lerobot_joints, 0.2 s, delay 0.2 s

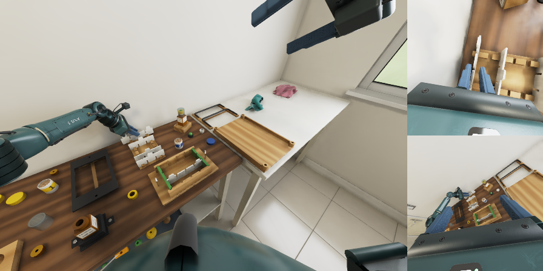R joints 93 57 -33 123 -87 89 60, 402 -177 479, 69 50 -52, 32 -86 -40, 110. L joints 80 34 -93 44 -70 52 -61, 688 281 52, 39 -35 -85, -85 -50 -19, 19. Torso joints 363. Base. Camera 113 -9 500, 75 -8 -66, -11 -99 0
{"right_j1.pos": 93.0, "right_j2.pos": 56.5, "right_j3.pos": -33.2, "right_j4.pos": 122.7, "right_j5.pos": -87.4, "right_j6.pos": 89.0, "right_j7.pos": 60.5, "right_grip.pos": 100, "left_j1.pos": 80.0, "left_j2.pos": 34.0, "left_j3.pos": -92.8, "left_j4.pos": 44.1, "left_j5.pos": -69.8, "left_j6.pos": 52.2, "left_j7.pos": -60.9, "left_grip.pos": 17, "t1.pos": 363.5, "forward.pos": 0.0, "left.pos": 0.0, "turn_left.pos": 0.0}

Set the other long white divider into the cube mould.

{"right_j1.pos": 93.0, "right_j2.pos": 56.5, "right_j3.pos": -33.2, "right_j4.pos": 122.7, "right_j5.pos": -87.4, "right_j6.pos": 88.9, "right_j7.pos": 60.4, "right_grip.pos": 100, "left_j1.pos": 78.3, "left_j2.pos": 33.0, "left_j3.pos": -92.0, "left_j4.pos": 41.9, "left_j5.pos": -68.9, "left_j6.pos": 51.6, "left_j7.pos": -62.9, "left_grip.pos": 0, "t1.pos": 363.5, "forward.pos": 0.0, "left.pos": 0.0, "turn_left.pos": 0.0}
